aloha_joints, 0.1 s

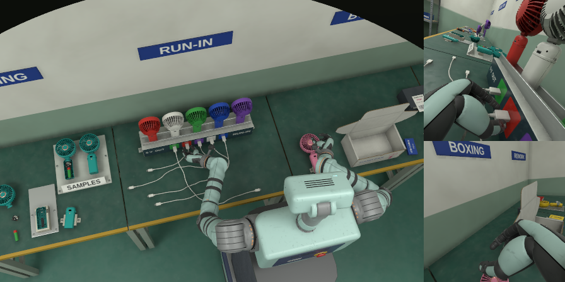R joints 8 40 -31 144 117 126 -96, 392 -248 255, 75 25 -62, 31 -95 -1, 14, tips 13 21 105, 13 58 105, 6 37 62. L joints 20 13 -26 71 109 83 -34, 550 293 56, 90 9 -43, 15 -98 10, 9, tips 9 -25 104, 14 -56 106, 6 -37 53. Torso joints 373. Base. Camera -229 397 1894, 39 -11 -91, -23 -97 2
[0.344, 0.232, -0.457, 1.234, 1.904, 1.443, -0.601, 0.11, 0.009, -0.025, 0.104, 0.014, -0.056, 0.106, 0.006, -0.037, 0.053, 0.139, 0.701, -0.540, 2.510, 2.049, 2.196, -1.671, 0.17, 0.013, 0.021, 0.105, 0.013, 0.058, 0.105, 0.006, 0.037, 0.062, 0.373, 0.000, 0.000, 0.000]

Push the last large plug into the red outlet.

[0.340, 0.233, -0.456, 1.244, 1.902, 1.447, -0.607, 0.18, 0.011, -0.021, 0.104, 0.013, -0.058, 0.105, 0.006, -0.037, 0.058, 0.139, 0.701, -0.540, 2.509, 2.050, 2.195, -1.671, 0.17, 0.013, 0.021, 0.105, 0.013, 0.058, 0.105, 0.006, 0.037, 0.061, 0.373, 0.000, 0.000, 0.000]
